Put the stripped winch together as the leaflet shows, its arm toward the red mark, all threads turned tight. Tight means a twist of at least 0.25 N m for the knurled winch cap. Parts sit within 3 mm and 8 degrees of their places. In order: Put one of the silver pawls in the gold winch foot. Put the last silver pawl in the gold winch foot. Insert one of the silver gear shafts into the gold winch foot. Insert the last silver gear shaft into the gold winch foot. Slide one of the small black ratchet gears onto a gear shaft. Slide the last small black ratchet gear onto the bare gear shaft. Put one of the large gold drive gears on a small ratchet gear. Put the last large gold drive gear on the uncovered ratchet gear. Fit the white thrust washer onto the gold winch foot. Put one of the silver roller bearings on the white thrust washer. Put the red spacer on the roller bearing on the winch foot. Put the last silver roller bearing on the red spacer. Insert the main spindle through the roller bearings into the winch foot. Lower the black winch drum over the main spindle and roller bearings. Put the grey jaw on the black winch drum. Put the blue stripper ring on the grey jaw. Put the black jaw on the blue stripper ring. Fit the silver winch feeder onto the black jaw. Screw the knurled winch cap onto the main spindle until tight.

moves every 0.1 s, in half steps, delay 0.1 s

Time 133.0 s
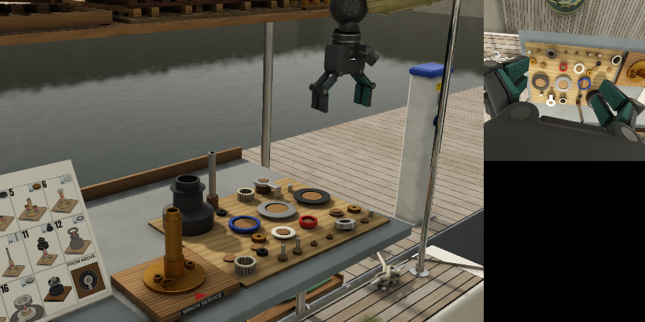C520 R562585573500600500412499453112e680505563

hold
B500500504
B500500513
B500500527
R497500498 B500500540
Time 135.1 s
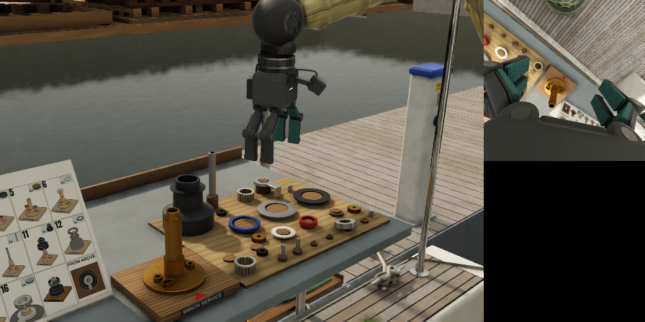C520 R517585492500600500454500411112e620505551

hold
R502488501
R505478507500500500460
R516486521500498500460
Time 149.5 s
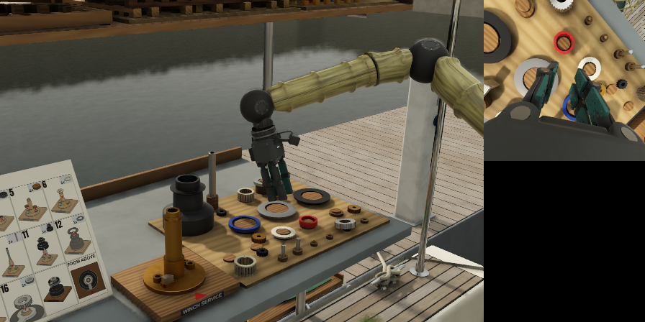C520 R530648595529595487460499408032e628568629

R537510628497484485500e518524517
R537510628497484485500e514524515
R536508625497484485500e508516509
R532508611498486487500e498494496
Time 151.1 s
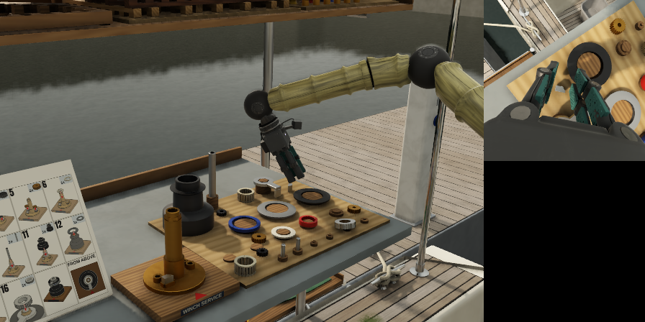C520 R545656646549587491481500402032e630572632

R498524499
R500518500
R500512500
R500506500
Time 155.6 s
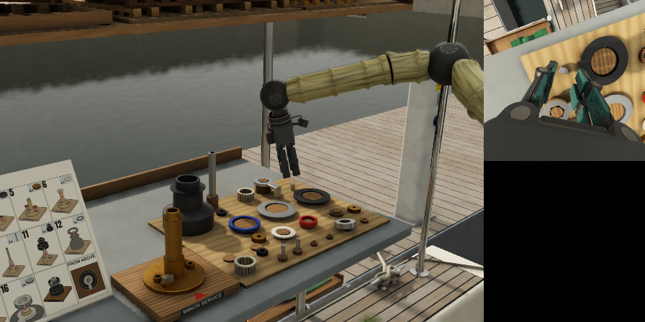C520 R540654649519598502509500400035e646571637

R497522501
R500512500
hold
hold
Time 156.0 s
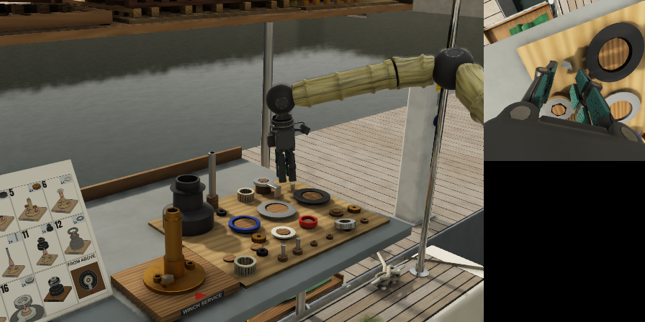C520 R538658649510599501509500400035e649574639

R499508497
R498516499500502500500
R498522499500504500500
R497522498
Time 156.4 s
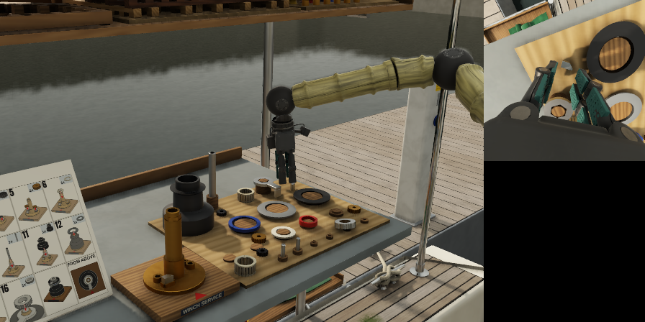C520 R538659649510599501508500400035e649574639

R498520496
R499514497
R501506498
hold
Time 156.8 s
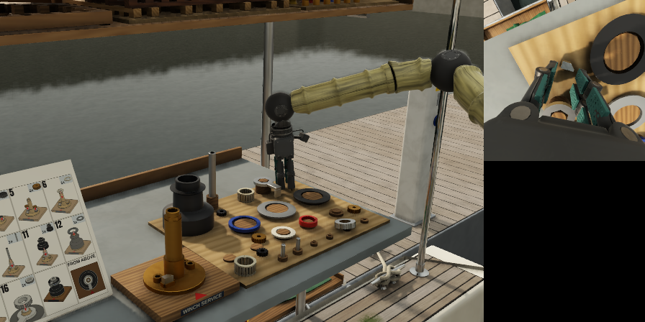C520 R538663649510599501507500400035e648576639

R501498498500500500481
R500498500
hold
hold
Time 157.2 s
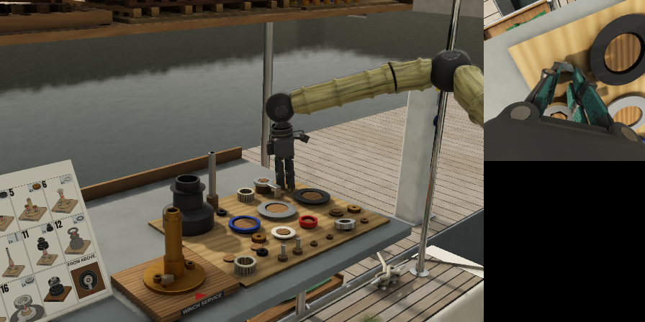C520 R538664649510599501507500400021e648576639

hold
R501498498500500500493
R501498498500500500504
hold
hold
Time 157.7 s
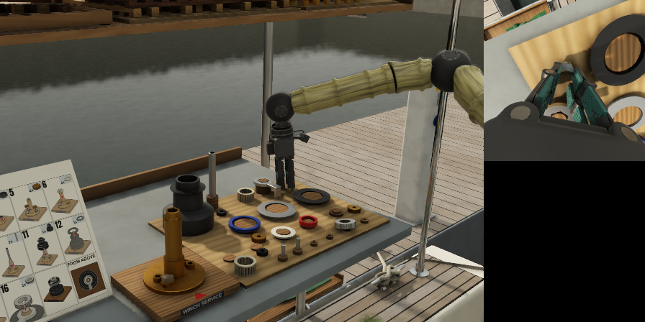C520 R538664649510599500507500400021e648576639

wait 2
R501486498
R499470497e505494499
R496452491500502500500e502488497
R489444482500504500500e498480492
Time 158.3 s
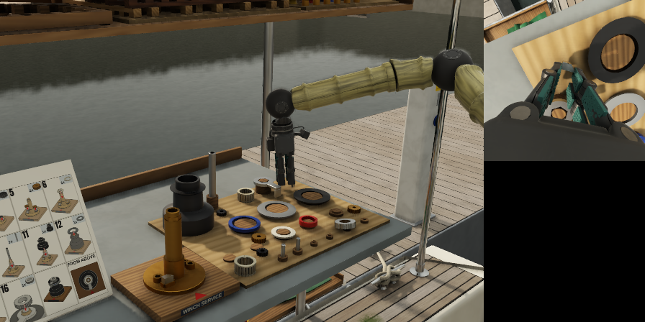C520 R538659649510599500507500400021e649575639

R477446464500508500500e485472486
R466456443501512498500e469472482
R452474416501518498500e451474476
R439490398500522500500e438476471
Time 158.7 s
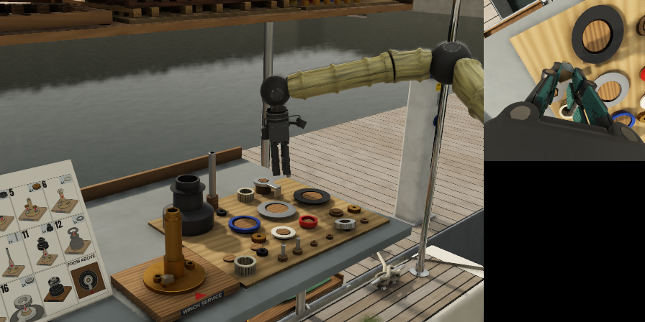C520 R532649639510599500499500400021e646570636

R433496389500524500500e430478466
R431498388500526500500e425480461
R432498386499526502500e425482459
R432498386499526502500e426482457
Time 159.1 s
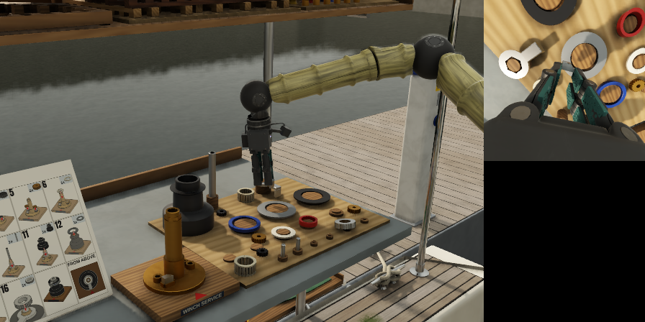C520 R518649616511599499481501402021e630565629

R434498387499526502500e423484453
R432498386497524501500e422486448
R430498385499524502500e422488443
R432498386500526500500e422490439
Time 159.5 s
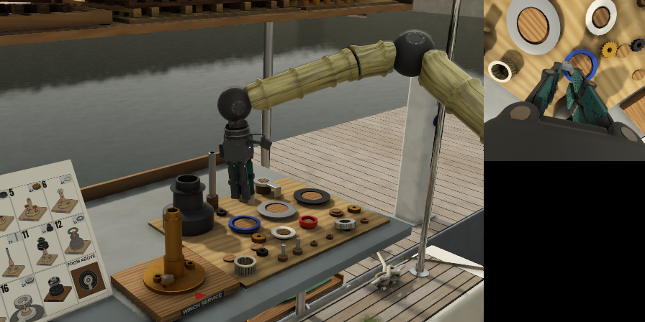C520 R503648591510599496463500407021e614561618

R434498387500526500500e424492435
R434498387499526502500e427496434
R433498389499526502500e429498431
R433500389499524502500e429500427
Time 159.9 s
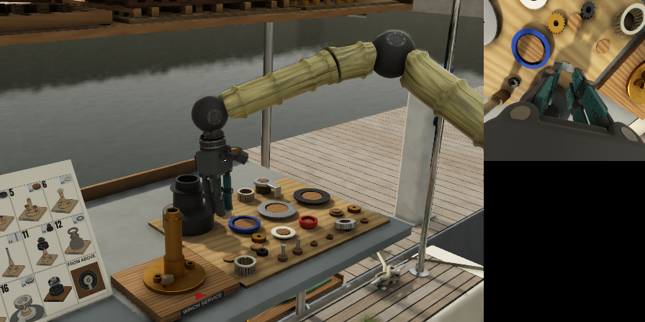C520 R488648567509599494445500417021e597559604

R434500387499524502500e430502422
R434498390499524502500e433506420
R442498401500522500500e444508426
R450500418500520500500e454510436
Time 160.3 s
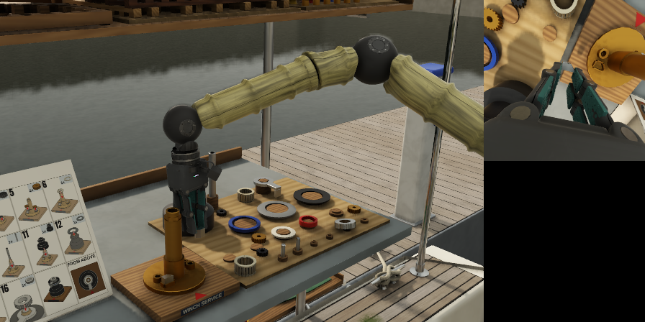C520 R474648543508599493431500428021e581560586

R464506442499514502500e466510455
R476512461499508502500e478510471
R489516480499504502500e487510486
R497516494e495508497
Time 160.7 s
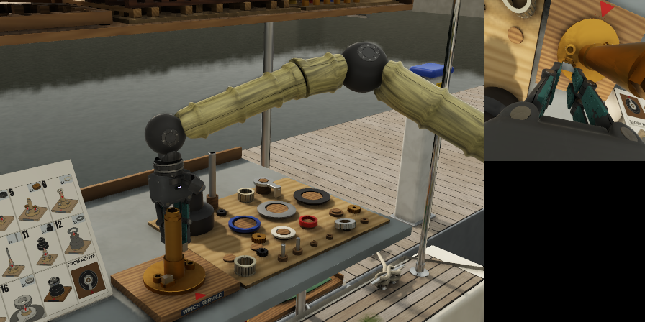C520 R467650531507599492424500435021e573562575

R500510500e499504502
Re501500503
hold
R501498503
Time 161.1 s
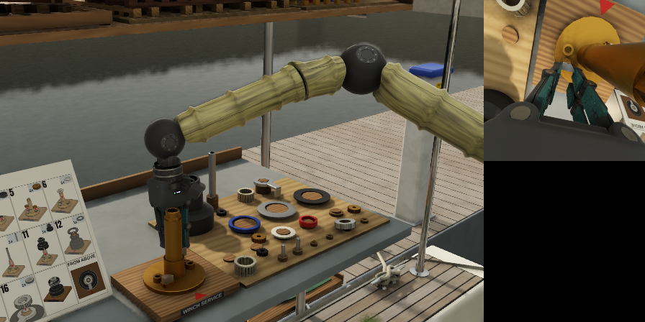C520 R467652531507599491424499435021e572563575

hold
hold
hold
R502500501
hold
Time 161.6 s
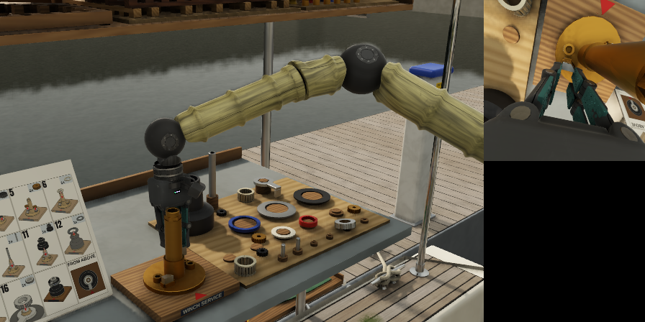C520 R467651531507599491424499435021e572563575

hold
hold
hold
R498508496501502498500
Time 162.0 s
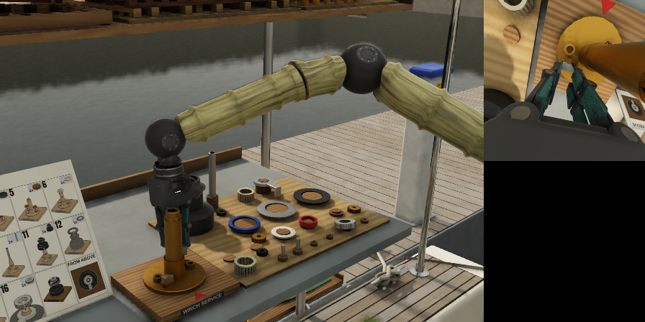C520 R467652532507599492424499435021e573563575

R495516493
R497520494
R498516499
R500512500
